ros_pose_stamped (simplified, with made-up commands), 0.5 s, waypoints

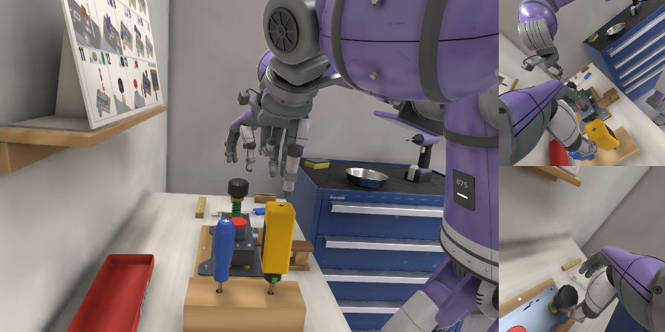R 458 -214 217, 0 0 -100, 40 -92 0, 66, tips 15 6 124, 24 87 125, 6 87 125, -10 40 66. L 429 74 272, 0 0 -100, 8 100 0, 66, tips 15 -6 124, 24 -87 125, 6 -87 125, -10 -40 66. Base. Camera 552 501 403, -16 -95 -26, -99 14 9
right_pose: {position: {x: 0.4578, y: -0.2143, z: 0.2166}, orientation: {x: 0.979, y: 0.206, z: -0.002, w: 0.001}}
right_gripper: {position: 0.0658}
right_thumb: {thumb_x: 0.0151, thumb_y: 0.0063, thumb_z: 0.1241}
right_index: {index_x: 0.0235, index_y: 0.0869, index_z: 0.1251}
right_middle: {middle_x: 0.0062, middle_y: 0.0872, middle_z: 0.1253}
right_ring: {ring_x: -0.0099, ring_y: 0.0404, ring_z: 0.0655}
left_pose: {position: {x: 0.4290, y: 0.0743, z: 0.2722}, orientation: {x: -0.042, y: -0.999, z: 0.001, w: 0.001}}
left_gripper: {position: 0.0662}
left_thumb: {thumb_x: 0.0151, thumb_y: -0.0062, thumb_z: 0.1245}
left_index: {index_x: 0.0236, index_y: -0.0874, index_z: 0.1254}
left_middle: {middle_x: 0.0058, middle_y: -0.0874, middle_z: 0.1250}
left_ring: {ring_x: -0.0099, ring_y: -0.0401, ring_z: 0.0663}
base: {forward: 0.0000, left: 0.0000, turn_left: 0.000}

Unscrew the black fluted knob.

right_pose: {position: {x: 0.4578, y: -0.2140, z: 0.2031}, orientation: {x: 0.978, y: 0.207, z: 0.000, w: 0.000}}
right_gripper: {position: 0.0531}
right_thumb: {thumb_x: 0.0156, thumb_y: 0.0186, thumb_z: 0.1236}
right_index: {index_x: 0.0235, index_y: 0.0805, index_z: 0.1251}
right_middle: {middle_x: 0.0062, middle_y: 0.0820, middle_z: 0.1248}
right_ring: {ring_x: -0.0099, ring_y: 0.0407, ring_z: 0.0652}
left_pose: {position: {x: 0.4289, y: 0.0742, z: 0.2723}, orientation: {x: -0.042, y: -0.999, z: 0.001, w: 0.001}}
left_gripper: {position: 0.0666}
left_thumb: {thumb_x: 0.0152, thumb_y: -0.0057, thumb_z: 0.1244}
left_index: {index_x: 0.0239, index_y: -0.0877, index_z: 0.1253}
left_middle: {middle_x: 0.0059, middle_y: -0.0877, middle_z: 0.1253}
left_ring: {ring_x: -0.0099, ring_y: -0.0405, ring_z: 0.0658}
base: {forward: -0.0003, left: 0.0002, turn_left: 0.000}
